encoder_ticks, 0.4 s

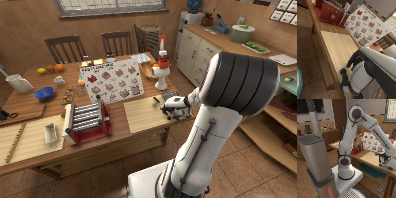R joints 42 11 130 40 54 -136, 448 -165 33, 0 0 -100, 79 62 0, 16, tips 24 40 155, 25 93 157, 9 62 105, -14 57 94, -30 55 85. Torso joints 417. Base. Head -18 46. Camera 18 131 725, 66 -21 -72, -30 -95 0
2523,2173,3525,2505,2667,502,16,24,40,155,25,93,157,9,62,105,-14,57,94,-30,55,85,417,0,0,2048,1847,2570

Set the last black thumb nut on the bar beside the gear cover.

2519,2174,3526,2509,2662,502,17,23,41,155,24,93,157,9,62,105,-14,58,94,-30,56,84,417,0,0,2048,1848,2570
